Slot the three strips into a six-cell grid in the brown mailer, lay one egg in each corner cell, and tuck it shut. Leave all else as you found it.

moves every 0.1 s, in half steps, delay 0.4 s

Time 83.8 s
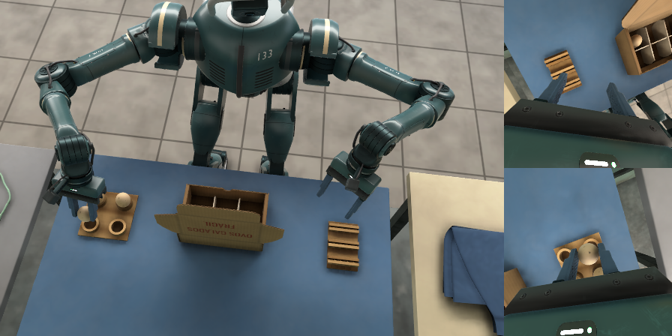C562 R407775363493594467403501524036e381750445 L558760365473592471427500568074e624739429

R597498537502496499500
R599498536502494499500
R598498532500494500500e534488460
R599500524500496500500e538472459
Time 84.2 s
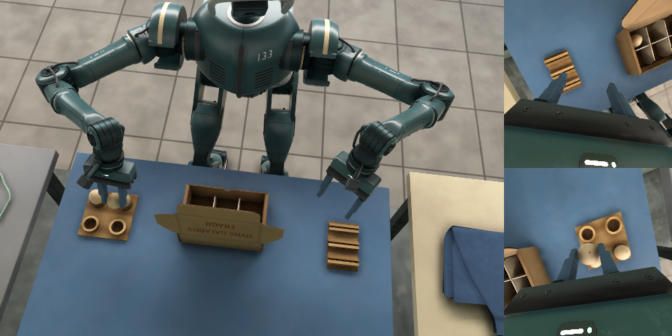C562 R427771370494594466402500520036e383747441 L558760365473592471427500568074e624739429

R603502514499496498500e554472450
R604502503e563472447
R603502493500498500500e570464449
R601504488500498500500
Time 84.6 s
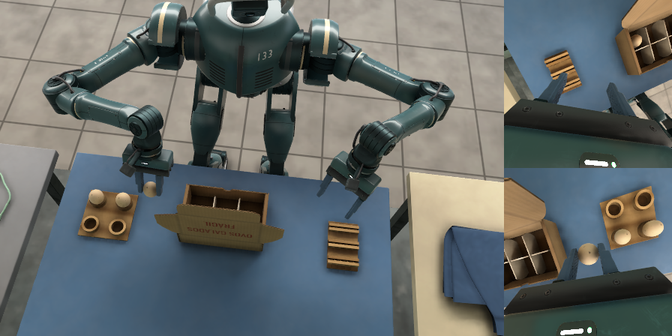C562 R449771378494594466401500516036e390746433 L558760365473592470427500568074e624739429

R600504486
R603502487499496498500
R603502487
R601504488
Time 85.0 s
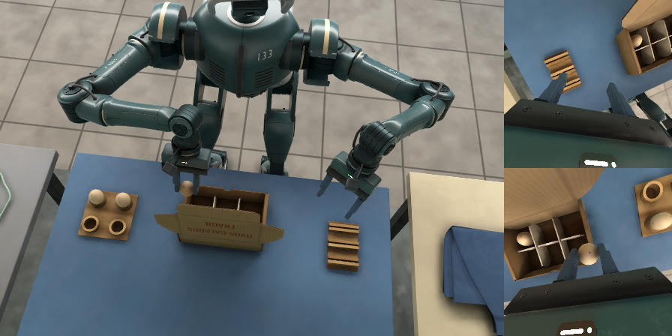C562 R472771378495594466401500515036e403738422 L558760365473592471427500568074e624739429

R596504487500498500500
R581502490
R558502492
R530500495
